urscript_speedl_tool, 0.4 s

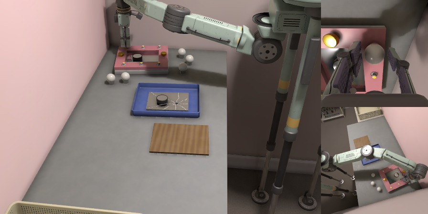R -178 784 1697, 0 100 0, 1 0 100, 51. Base. Camera 860, -1 57 82, 100 2 0

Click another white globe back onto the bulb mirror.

speedl(in_tool([-0.081, -0.026, -0.103, 0.00, 0.00, 0.00]), a=5)
rq_move(147)
set_base([0.000, 0.000, 0.000])
